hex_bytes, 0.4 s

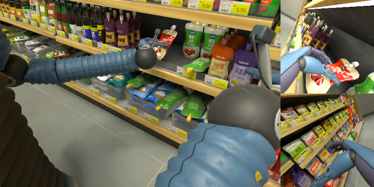R 286 209 341, 33 26 91, 94 0 -34, 116, tips 15 -27 139, 23 111 142, 6 111 142, -11 111 137. L 84 368 930, 66 20 72, 74 -1 -68, 42, tips 14 1 143, 22 -55 141, 6 -57 142, -10 -57 138. Camera 866, -1 58 81, 100 2 0

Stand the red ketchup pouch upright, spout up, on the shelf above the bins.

8008008008008008000008008008008008008008008008008008008007CE7FF80279A84693DC31800800800800800800800800800800800800
